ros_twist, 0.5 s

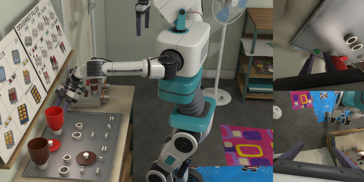R 381 -336 297, 0 0 -100, 0 100 0, 128. L 596 360 35, 23 60 -76, -93 36 0, 42. Base. Camera -351 1618 1128, 31 -79 -52, -93 -37 1

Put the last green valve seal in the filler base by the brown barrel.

right_twist: {linear: {x: 0.000, y: 0.000, z: 0.000}, angular: {x: 0.00, y: 0.00, z: 0.00}}
right_gripper: {position: 0.128}
left_twist: {linear: {x: 0.012, y: 0.006, z: -0.025}, angular: {x: 0.00, y: 0.00, z: -0.01}}
left_gripper: {position: 0.002}
cmd_vel: {linear: {x: 0.000, y: 0.000}, angular: {z: 0.000}}
